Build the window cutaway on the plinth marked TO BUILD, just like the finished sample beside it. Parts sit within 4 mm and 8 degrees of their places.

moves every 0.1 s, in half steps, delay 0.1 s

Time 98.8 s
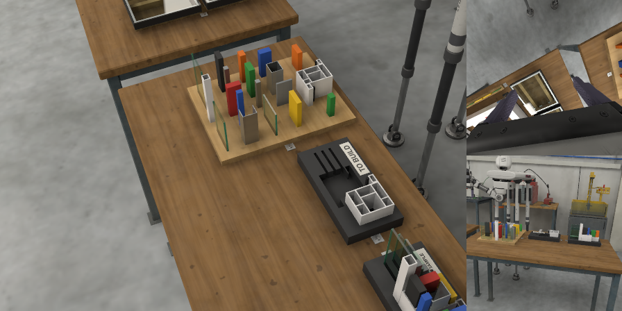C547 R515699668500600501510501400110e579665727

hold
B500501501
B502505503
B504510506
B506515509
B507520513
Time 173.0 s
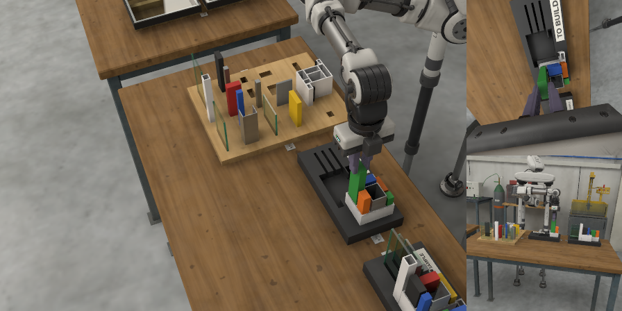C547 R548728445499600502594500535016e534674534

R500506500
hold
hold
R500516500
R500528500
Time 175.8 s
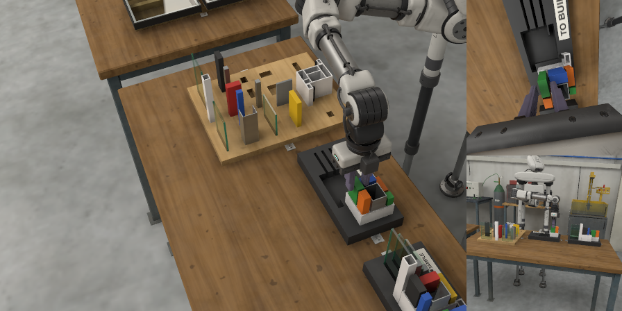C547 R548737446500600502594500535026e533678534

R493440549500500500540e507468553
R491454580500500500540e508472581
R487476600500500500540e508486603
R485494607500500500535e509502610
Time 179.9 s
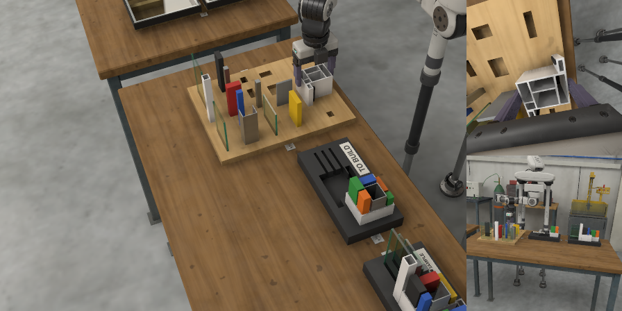C547 R534755550501600501594499535081e583702626

R500500500500500500490
R500500500500500500490
R500500500500500500490
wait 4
R500488500
R500472500
R499446496
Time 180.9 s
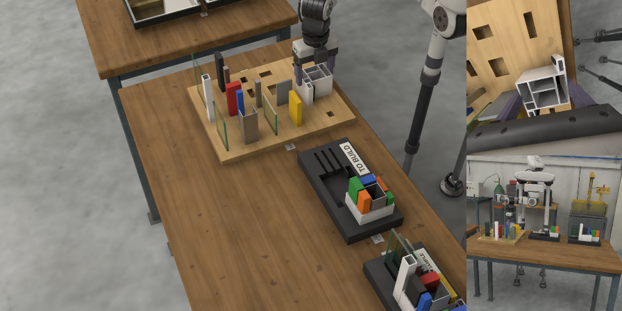C547 R534753550501600501594499535081e583701625

R501426486
R505422458501500501500e463450479
R510432427e439444461
R512446402501500501500e420450448
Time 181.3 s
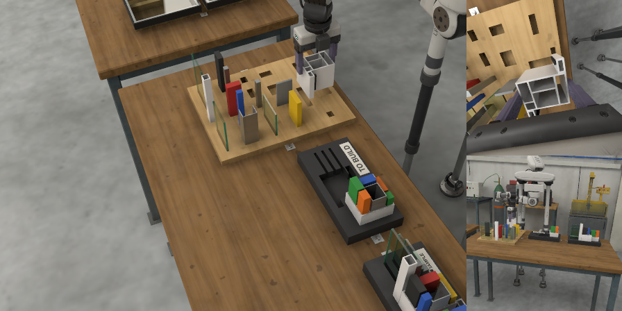C547 R535737540500600502594499535081e576692621

R512458393e415454437
R513464390500500503500e417456430
R514466389e420454419
R514464389500500503500e425454412
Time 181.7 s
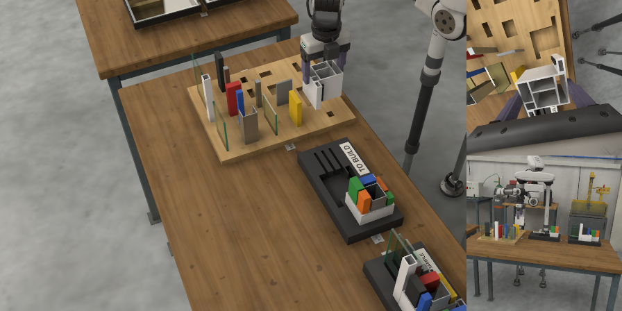C547 R538730518498600503594501535081e559683607

R514464389e431452404
R513466390500500503500e438456400
R513466390e446458396
R513466390500498503500e454460391
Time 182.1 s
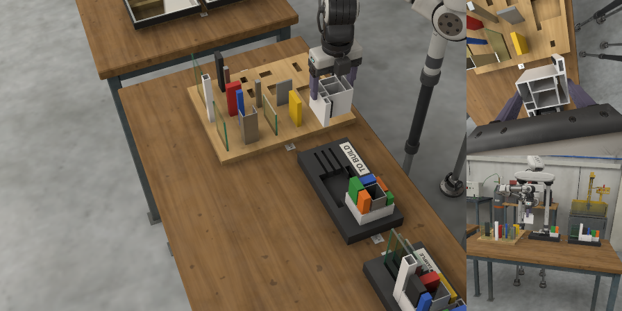C547 R540723495496600504594502535081e546673587

R513466390501498501500e462462390
R513472390503500503500e468468385
R513484390
R514512395500500503500e466520389
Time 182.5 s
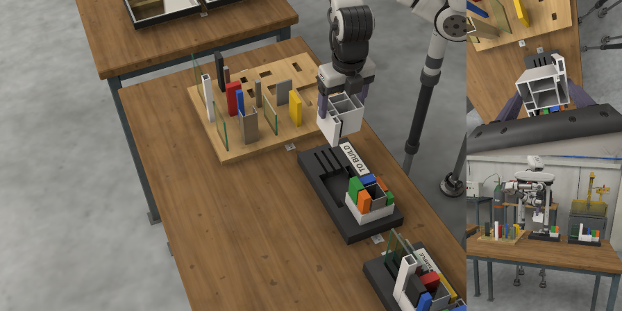C547 R543718473494600505594503535081e538667563

R512542404500500503500e466540402
R507574432e473548430
R505592463e482540465
R504594489
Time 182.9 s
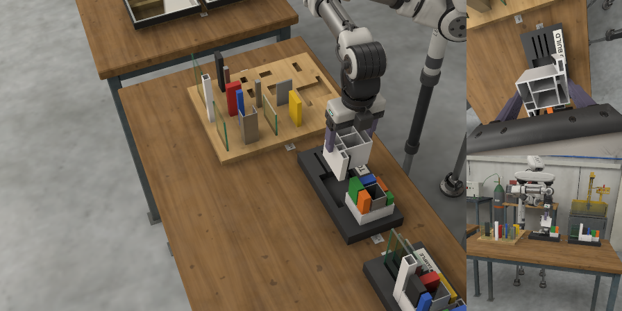C547 R544731461493600506594505535081e533675548

R500582497
R500562500
R500540500
R501518501
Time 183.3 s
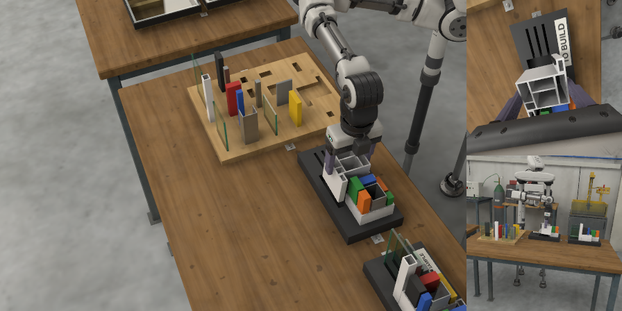C547 R544744461493600505594505535081e531682547

hold
hold
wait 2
R500504500
R500508500
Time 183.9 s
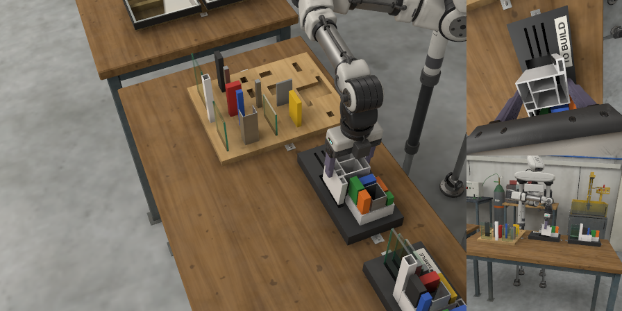C547 R544746461493600505594505535081e531683547

R500512500
R500510500e500498500
R506506498
R510500496
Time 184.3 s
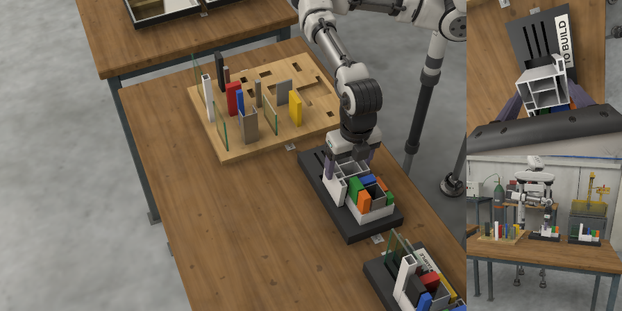C547 R545747461493600505594505535081e531683547

R506502498496500493500
R501506501492500485500
R499510501
R497510500498500491500
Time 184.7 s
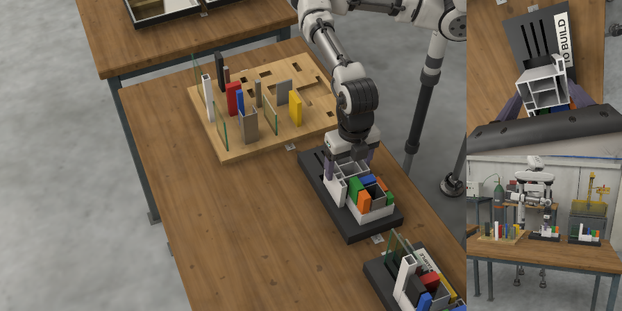C547 R544749461498600502594501535081e530686549

R499506501
R500502500499500499500
hold
hold
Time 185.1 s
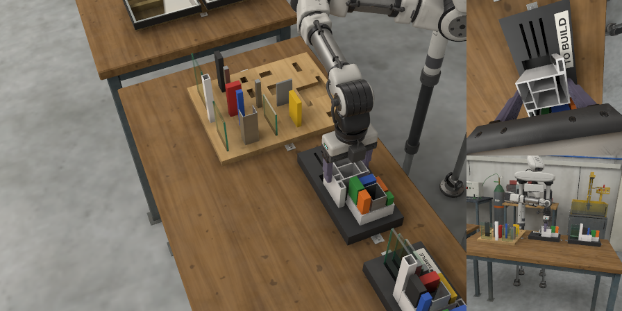C547 R544749461499600502594500535081e530687550

R500508500
R500516500
R499522501
R499520501
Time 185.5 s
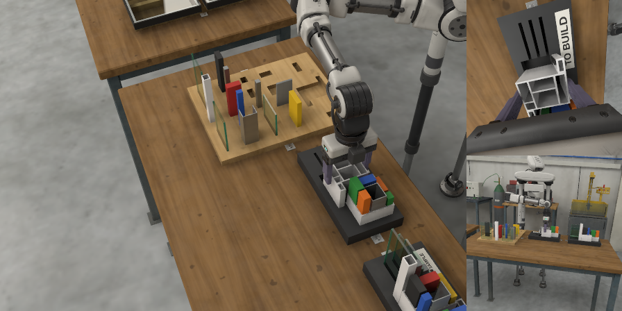C547 R544753461499600502594500535081e530688550

R500512500
R500504500
hold
hold
R500504500500500500510
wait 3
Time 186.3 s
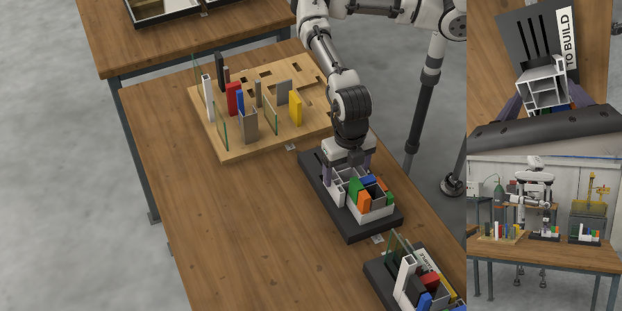C547 R544753461499600502594500535081e530689550

hold
hold
hold
hold
R500488500
